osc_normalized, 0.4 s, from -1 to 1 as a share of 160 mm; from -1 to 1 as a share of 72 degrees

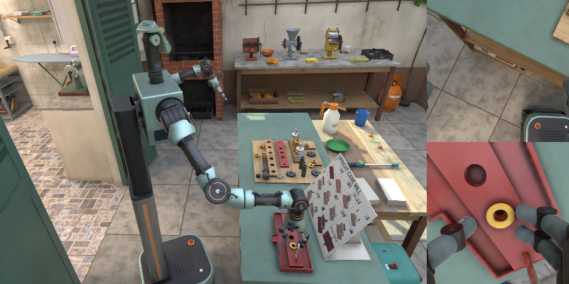R 456 -575 63, 2 -4 -100, 63 -78 4, 38, tips 0 -30 145, 12 26 146, -12 25 146. L 542 489 310, 44 0 -90, 0 -100 0, 126, tips 0 75 145, 12 -74 147, -12 -74 147. Base. Camera -111 -1251 1100, 27 80 -53, 94 -34 -4

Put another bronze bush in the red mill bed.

[0.017, 0.309, 0.452, 0.002, 0.011, 0.419, 0.39, 0.000, 0.017, 0.001, 0.000, 0.000, 0.000, 0.000, 0.004, 0.006, -0.003, -0.001, 0.002, 0.000, 0.000, 0.000, -1.00, 0.000, 0.000, 0.000, 0.000, 0.000, 0.000, 0.000, 0.000, 0.000, 0.000, 0.000, 0.000]
